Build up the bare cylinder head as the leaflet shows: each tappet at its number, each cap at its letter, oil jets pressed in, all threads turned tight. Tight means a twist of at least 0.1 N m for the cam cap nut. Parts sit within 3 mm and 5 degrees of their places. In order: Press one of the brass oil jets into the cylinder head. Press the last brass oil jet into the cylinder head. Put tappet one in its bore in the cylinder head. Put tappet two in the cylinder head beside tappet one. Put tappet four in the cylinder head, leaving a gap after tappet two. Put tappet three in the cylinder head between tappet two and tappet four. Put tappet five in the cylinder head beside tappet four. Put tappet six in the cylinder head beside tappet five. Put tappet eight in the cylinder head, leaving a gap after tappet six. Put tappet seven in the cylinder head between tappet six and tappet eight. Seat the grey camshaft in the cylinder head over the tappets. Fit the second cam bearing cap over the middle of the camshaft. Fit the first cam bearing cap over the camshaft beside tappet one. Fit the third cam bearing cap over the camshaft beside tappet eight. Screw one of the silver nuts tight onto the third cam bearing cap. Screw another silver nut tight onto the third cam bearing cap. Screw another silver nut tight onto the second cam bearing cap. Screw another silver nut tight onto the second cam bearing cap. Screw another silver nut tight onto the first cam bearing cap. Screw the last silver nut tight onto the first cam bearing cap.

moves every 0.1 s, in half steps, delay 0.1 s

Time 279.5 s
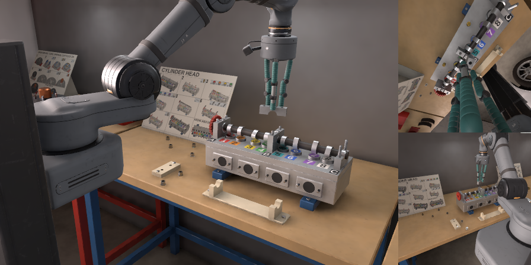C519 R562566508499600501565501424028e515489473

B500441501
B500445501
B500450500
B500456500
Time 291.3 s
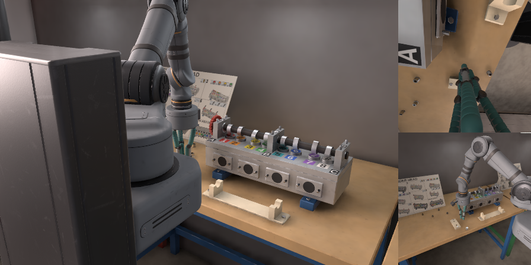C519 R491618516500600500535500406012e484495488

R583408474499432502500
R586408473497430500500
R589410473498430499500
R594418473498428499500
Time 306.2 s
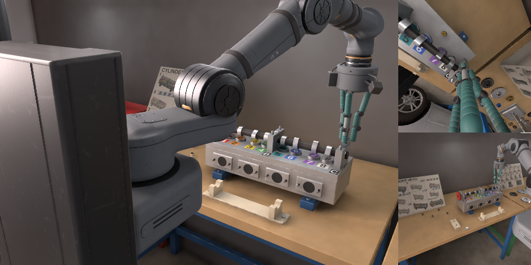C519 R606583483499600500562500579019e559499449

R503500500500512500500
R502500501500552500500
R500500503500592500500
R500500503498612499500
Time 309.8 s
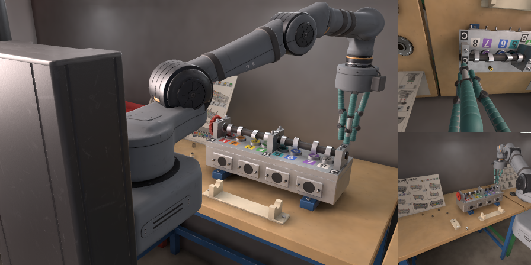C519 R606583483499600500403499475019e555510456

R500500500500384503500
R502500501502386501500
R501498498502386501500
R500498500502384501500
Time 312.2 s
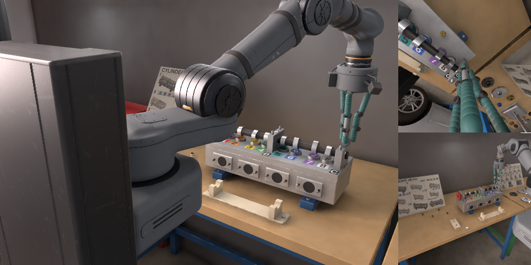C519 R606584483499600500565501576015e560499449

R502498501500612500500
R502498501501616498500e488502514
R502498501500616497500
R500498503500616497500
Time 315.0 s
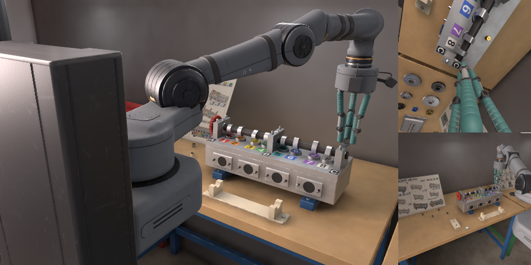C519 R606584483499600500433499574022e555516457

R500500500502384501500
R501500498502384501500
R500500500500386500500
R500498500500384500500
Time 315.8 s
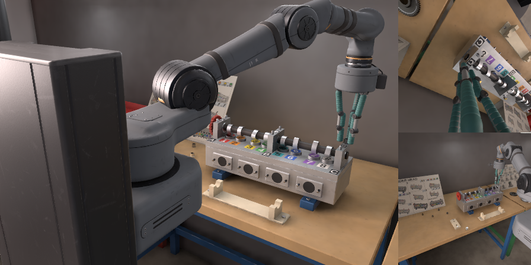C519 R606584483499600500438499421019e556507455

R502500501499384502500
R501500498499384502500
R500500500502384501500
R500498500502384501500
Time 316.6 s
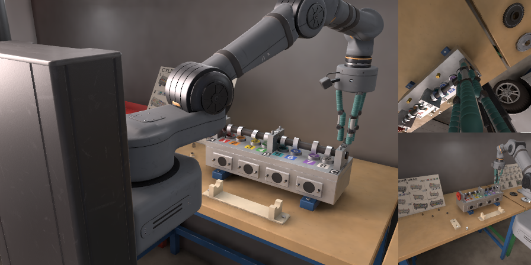C519 R606584483499600499588500453019e558501452

R497498500500384503500
R500500500500386503500
R500500500502384501500
R500500500500392500500
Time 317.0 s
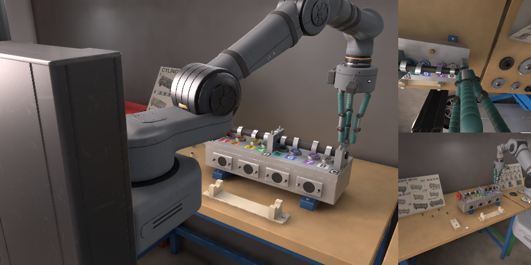C519 R606584483499600500593501538019e559500450

R500500500500434500500
R500500500500476500500
hold
hold
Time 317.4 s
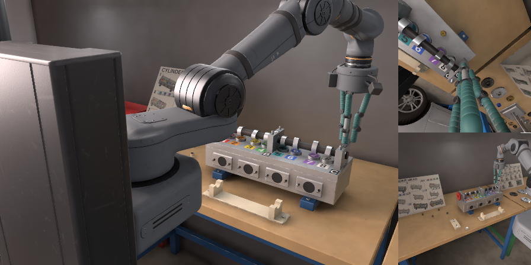C519 R606584483499600500562500579019e560499449

hold
hold
R502500501500502500487
R500500500500512500500
R500500500500552500500
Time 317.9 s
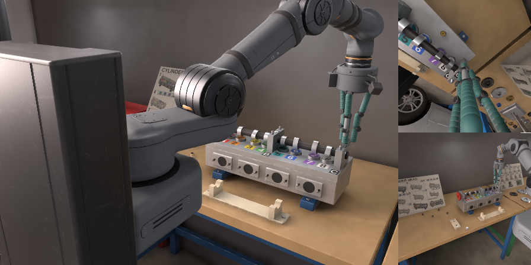C519 R606584483500600500563500578017e560500449

R500500503500592500500
R502500501500612500500
R502500501501614498500
R502500501500614497500e488502514
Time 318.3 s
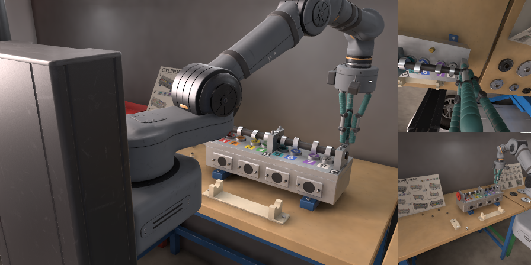C519 R606584483499600500598501521012e559500450

R502500501498616499500
R500500503500614500500
R502500501501614498500
R502500501500614497500
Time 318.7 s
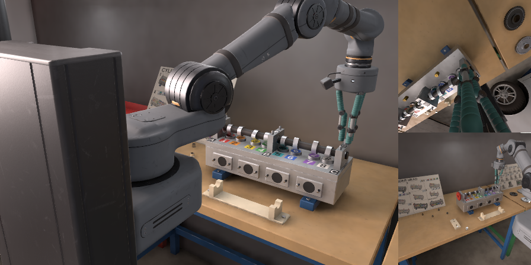C519 R606584483499600499579501439012e558502452

R502500501500614497500
R502500501500614497500
R502500501501614498500
R500500500500614500500
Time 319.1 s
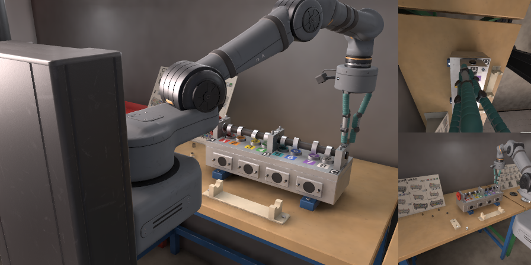C519 R606584483499600499506499400012e557503454

R500500500498614499500e494520508
R500500500498616499500
R500500500500612497500
R500500500500590497500
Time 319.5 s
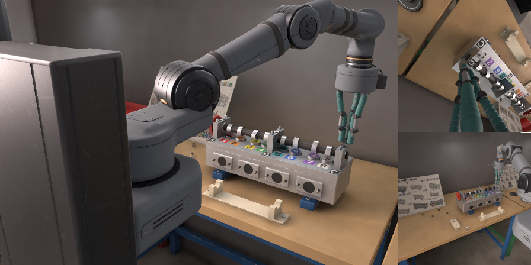C519 R606584483498600499428498431012e556507455

R500500500498570499500
R500500500500560500500
R500500500500558500500
R499500502500558500500
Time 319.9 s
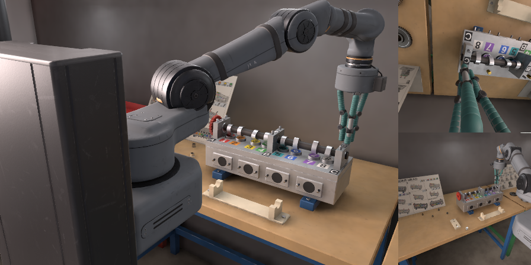C519 R606584483498600500403498477012e555509456

R499500502500556500500
R500500500500500500500
hold
hold
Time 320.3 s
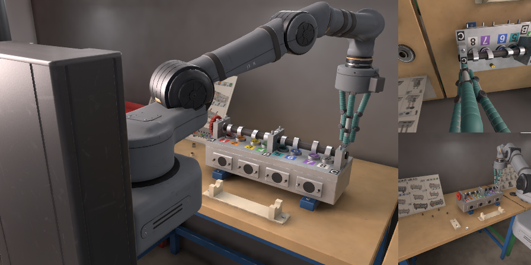C519 R606584483498600500400498494012e555510456

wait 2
R500500500500500500510
R500500500500500500506
R500498500
hold
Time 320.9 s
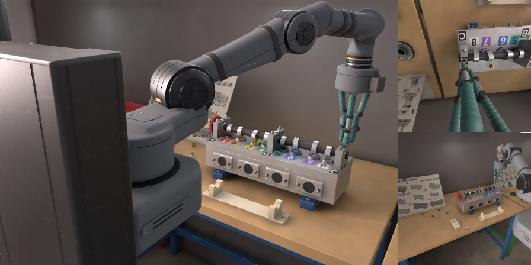C519 R606584483498600500400498493017e555510456

hold
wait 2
R500494500
R500484500
R479472503500486500500
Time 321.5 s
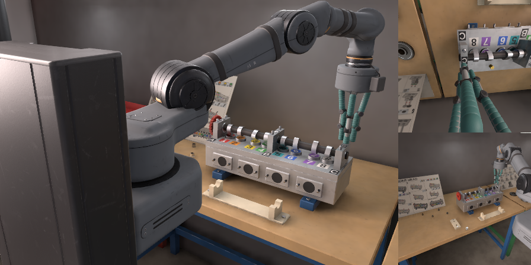C519 R606583483498600500400498493018e555510456

R447462507500468500506
R409464514500454500500
R382480518500446500500
R371496519499444502500
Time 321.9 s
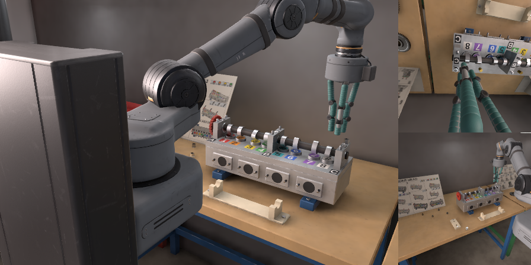C519 R596576484499600500404499473023e545500457

R368504516497444500500
R371512516497442500500
R369520517499442502500
R371530519499442502500
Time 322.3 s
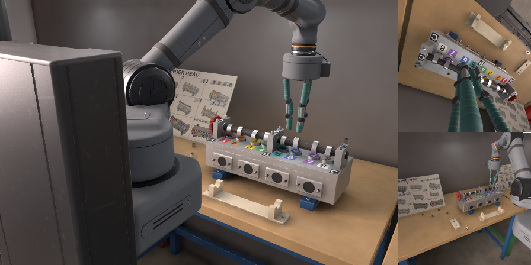C519 R568577488500600500424500435024e520488458

R377536518499444502500e412490504
R379542518499444502500e420496505
R381546516499444502500
R381550516499444502500
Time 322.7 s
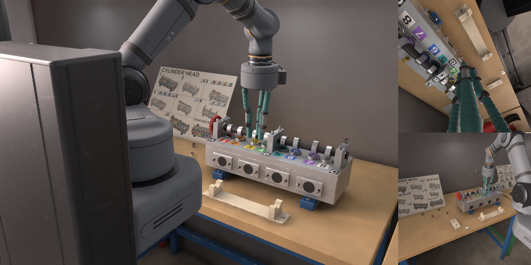C519 R541585492500600500458500409024e500484458

R384554516500446500500
R382556518500444500500
R384558516500446500500
R385560518500446500500
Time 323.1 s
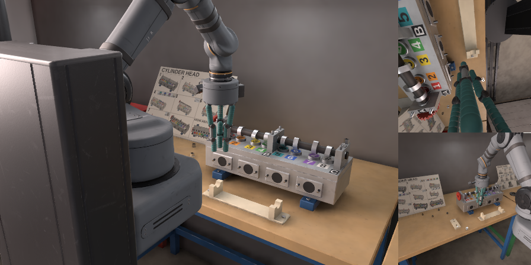C519 R515596495500600500500500400024e486484461

R385560518499444502500
R384558516499444502500
R384560516502446501500
R405556513502454501500
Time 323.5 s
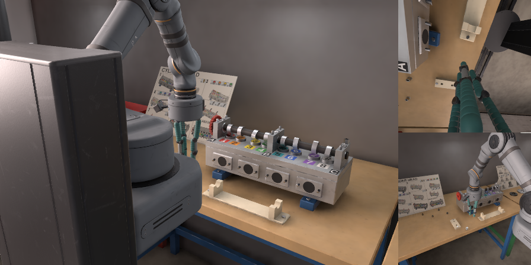C519 R490609498500600499540499408024e473489466

R435548508502470501500
R468532507502484501500e479524506
R489512504e491510498
hold
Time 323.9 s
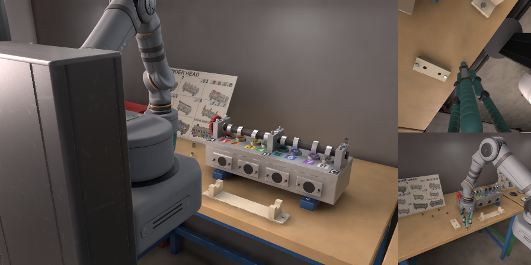C519 R475620500500600500562500421024e465496471

hold
R500502500500500500500
R500512497500492500500
R500524497502486501500
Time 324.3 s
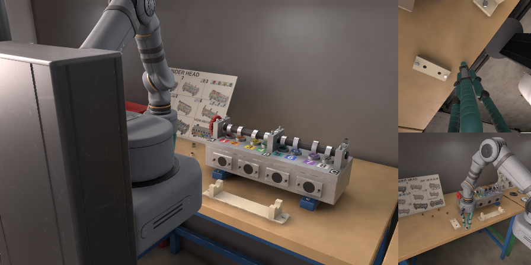C519 R474620500500600500562500422024e465496471

R500528500502488501500
R500524500500494500483
R499514502
R500506500500502500500
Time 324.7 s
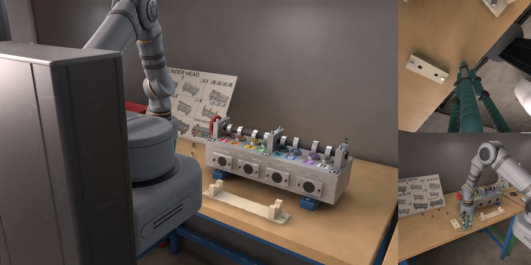C519 R474625500499600500568501427023e466499473

R500500500500504500500
hold
R500500500500502500500
hold
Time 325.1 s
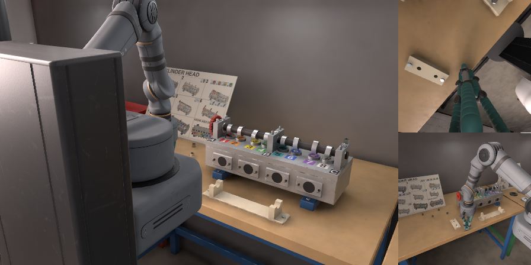C519 R474626500499600500567501426012e466500473

hold
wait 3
R497500500
hold
hold
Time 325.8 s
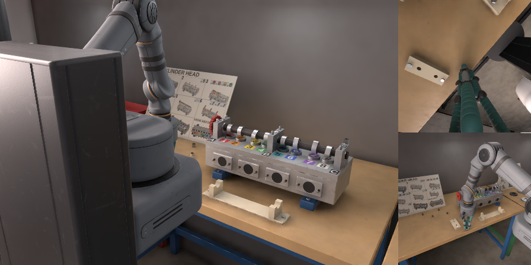C519 R474626500499600500566501425012e466500473

hold
R500490500
R507480498500496500500
R538466490500482500500
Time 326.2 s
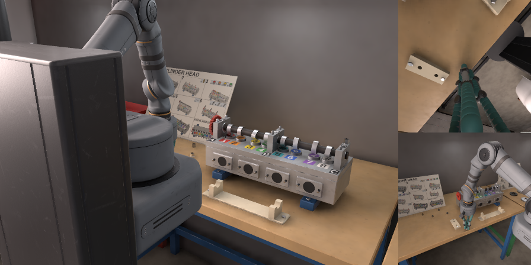C519 R474625500500600501567501426012e465499473

R570454483500466500500
R596450477499452502500
R609452474497446500500
R611454474498442499500
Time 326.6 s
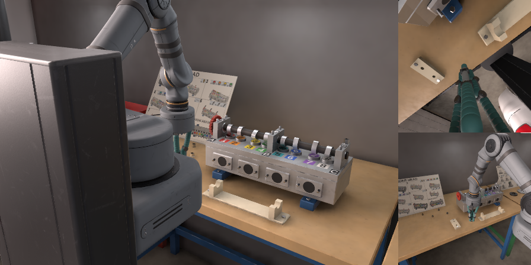C519 R490615496499600501585501447012e474492469

R613454473498442499500e565478474
R613452473498442499500
R611452474498442499500
R614452474498442499500
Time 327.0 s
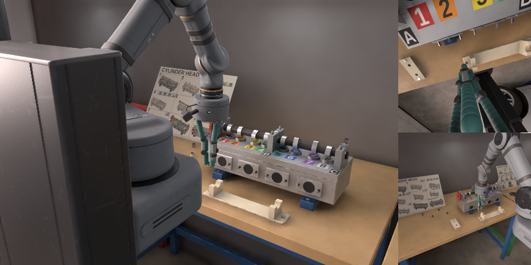C519 R514604491499600501599501488012e488486463

R611454474499442502500
R613452473500442500500
R613452473500442500500
R613454473498442499500
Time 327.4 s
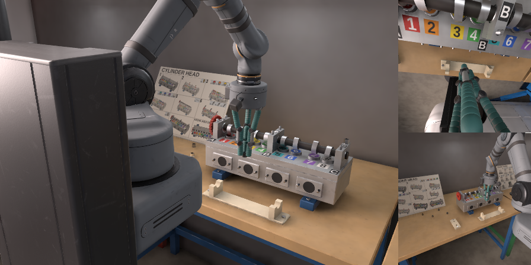C519 R539594485499600500595501531012e503482458

R611456474500442500500
R613456475500442500500e570508483
R614456474500442500500e571512482
R613460473500442500500e577512481
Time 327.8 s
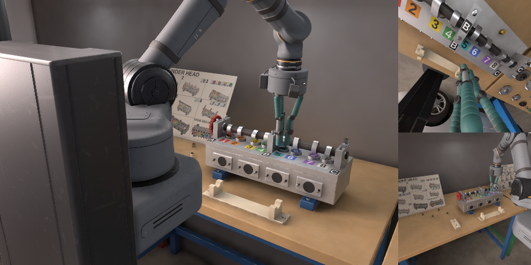C519 R563584480498600499573502568012e518482454

R617464474501440498500e582518481
R617476474501442498500
R611488474501446498500
R585508481501460498500
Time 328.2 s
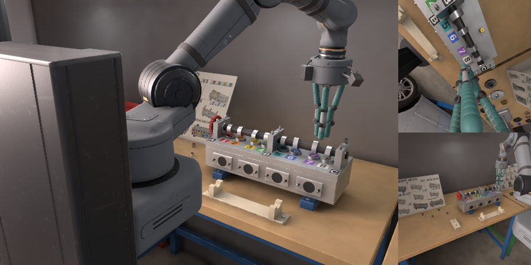C519 R588577474499600499537501593012e536486451

R553522490501474498500
R523518498501488498500
R504506501501496498500
hold
